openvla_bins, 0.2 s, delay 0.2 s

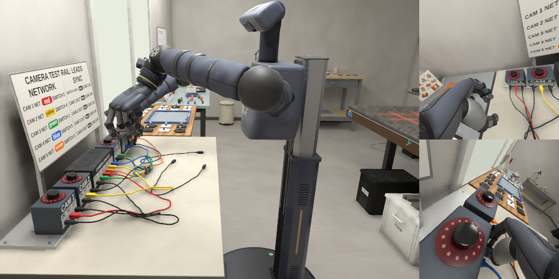R -388 17 1526, -9 93 35, 3 -35 94, 6, tips 13 37 124, 24 58 125, 5 59 125, -10 43 56, -22 42 52. L -228 -20 833, -6 93 36, 81 -17 56, 33, tips 15 -22 124, 23 -71 125, 6 -71 125, -10 -40 66, -22 -39 59. Base. Camera 544, 1 -95 -31

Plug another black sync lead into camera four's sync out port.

125 128 127 128 128 128 0 128 128 128 128 127 127 128 129 129 128 128 127 128 128 128 128 128 128 128 128 128 89 128 128 128 128 128 128 128 128 128 128 128 128 128 128 128 128 128 128
